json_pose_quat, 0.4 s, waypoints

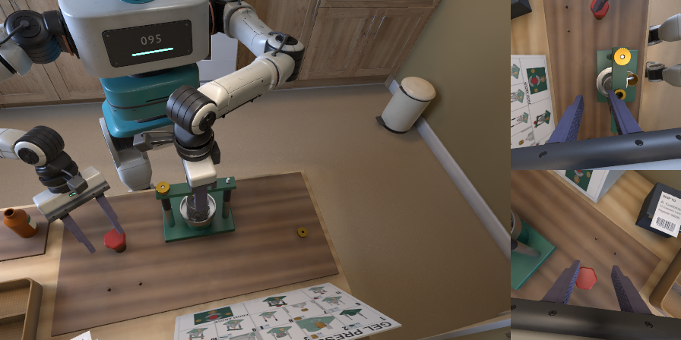R 458 -239 139, 40 12 -91, 31 -95 1, 60. L 500 -19 258, 0 0 -100, -99 10 0, 47. Base. Camera 840 -124 860, -48 35 -81, 44 89 12
{"right": {"position": [0.458, -0.239, 0.139], "rotation": [0.030, -0.965, -0.154, -0.212], "gripper": 0.060}, "left": {"position": [0.500, -0.019, 0.258], "rotation": [0.000, -0.671, 0.742, -0.001], "gripper": 0.047}, "base": [0.000, 0.000, 0.000]}

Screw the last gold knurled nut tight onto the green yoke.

{"left": {"position": [0.534, 0.051, 0.217], "rotation": [-0.001, -0.885, 0.465, 0.000]}}
